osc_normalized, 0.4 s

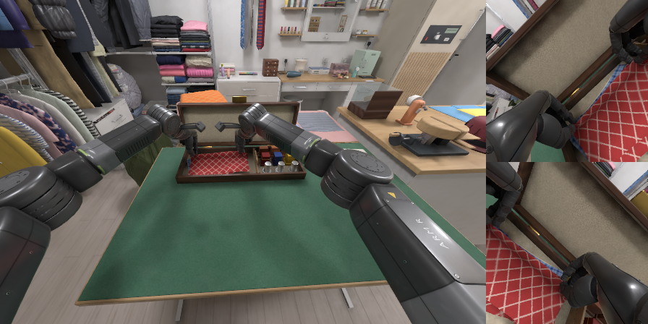R 734 -27 860, 0 0 -100, 99 17 0, 0, tips 19 44 120, 23 58 124, 5 42 123, -10 43 56, -22 42 51. L 729 173 863, 1 0 -100, -99 15 -1, 0, tips 17 -36 123, 24 -47 125, 4 -42 123, -10 -43 56, -22 -42 50. Base. Head -3 30. Camera 172 -4 1269, 77 -4 -64, -5 -100 1

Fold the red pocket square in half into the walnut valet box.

[0.071, 0.005, -0.067, 0.000, 0.000, 0.000, 1.00, 0.000, 0.000, 0.000, 0.000, 0.000, 0.000, 0.000, 0.000, 0.000, 0.000, 0.000, 0.000, 0.000, 0.000, 0.000, 0.070, -0.003, -0.063, 0.000, 0.000, 0.000, 1.00, 0.000, 0.000, 0.000, 0.000, 0.000, 0.000, 0.000, 0.000, 0.000, 0.000, 0.000, 0.000, 0.000, 0.000, 0.000, 0.000, 0.000, 0.000, 0.000, 0.000]
